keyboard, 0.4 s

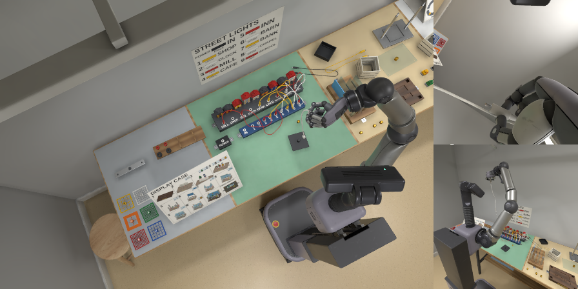R 185 896 341, -83 41 37, -41 0 -91, 2, tips 14 28 90, 16 46 91, 5 38 53, -8 36 47. Base. Camera 1687, -9 96 27, 100 9 0

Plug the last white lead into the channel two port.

> x2 B -1 -35 0.0
